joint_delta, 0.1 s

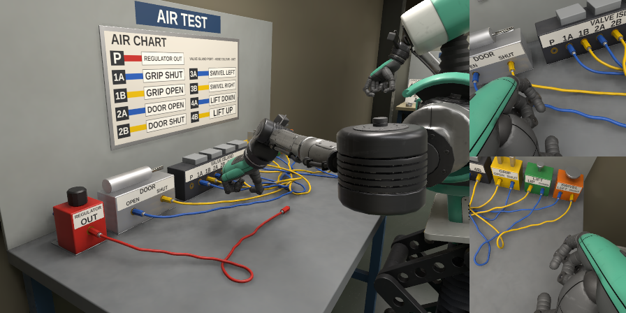R joints 141 109 -85 116 -74 108 -143, 309 -423 283, -18 40 -90, 93 -21 -29, 20, tips 16 22 106, 17 72 108, 6 43 74, -10 40 66, -22 40 59. L joints 107 87 -103 132 -119 49 -108, 476 227 84, 7 -37 -93, -99 -14 -1, 21, tips 17 -22 106, 17 -72 107, 6 -44 74, -10 -40 66, -21 -39 60. Torso joints 196. Base. Camera 35 917 404, 54 -80 -27, -83 -56 0

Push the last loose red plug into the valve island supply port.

R500500500500500500500501t500499500i500500500m500500500r500500500l500500500 L486493498501562452391500t500500500i500500500m501500501r500500499l500500500 B500500500
